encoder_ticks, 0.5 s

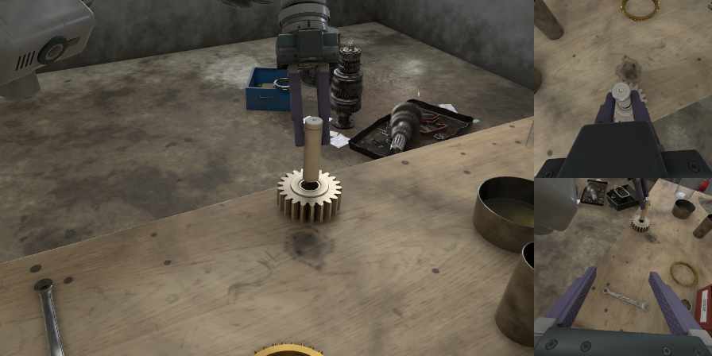R joints 71 38 -55 88 -61 89 -63, 326 -50 243, -27 71 -65, 93 38 3, 80. L joints -48 42 52 134 74 -70 -18, 255 344 112, 57 -20 -80, -33 -94 0, 23. Torso joints 648. Camera 719 71 419, -75 33 -57, 41 91 -1
2855,2485,1423,3044,1349,3065,1334,80,1503,2523,2641,3570,2889,1249,1847,23,648

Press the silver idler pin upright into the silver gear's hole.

2855,2485,1423,3044,1349,3065,1334,80,1501,2517,2627,3571,2873,1259,1844,1,648
